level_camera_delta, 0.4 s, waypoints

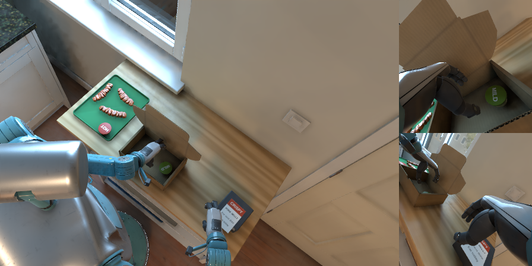R 184 1175 211, -9 94 32, 19 -30 93, 40, tips 15 19 124, 21 74 125, 4 74 125. L -10 1233 454, 22 96 15, -50 24 -83, 68, tips 15 -5 124, 21 -89 125, 4 -88 125. Base. Camera 1318, 12 90 42, 99 -13 0

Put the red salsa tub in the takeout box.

R500500500500500500501t500500500i500500500m500500500 L404469571505496501500t500501500i500500500m500500500 B500500500
